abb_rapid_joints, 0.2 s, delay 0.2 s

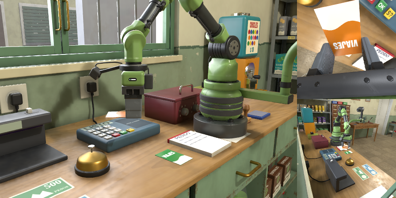R joints 9 45 94 -12 47 24, 346 -57 928, 1 0 -100, -72 -70 -1, 53. Camera 801 429 1107, -70 -67 -22, -69 72 0
MoveAbsJ [9.5,44.9,94.1,-12.1,47.3,23.9], vmax, fine, tool0;
g_MoveTo 53.2;

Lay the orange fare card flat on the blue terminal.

MoveAbsJ [24.2,38.1,112.8,-8.9,33.7,33.4], vmax, fine, tool0;
g_MoveTo 47.2;
